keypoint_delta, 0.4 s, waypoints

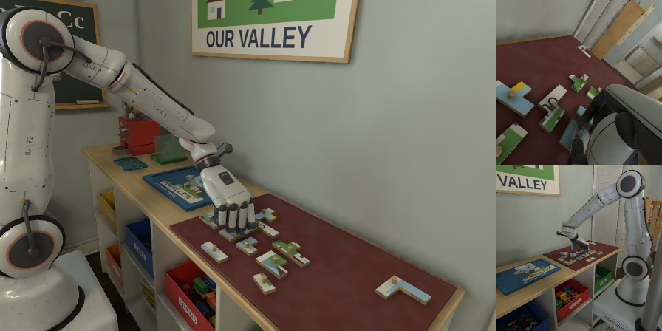R -20 461 737, 0 100 0, 74 0 -67, 8, tips 24 46 154, 25 88 157, 9 61 105, -14 57 94, -30 56 85. Base. Camera 479, 2 33 94, 100 -5 0

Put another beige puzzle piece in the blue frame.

R500503500505499494495499504t500501501i501491500m500501500r500500500l500500500 B500500500
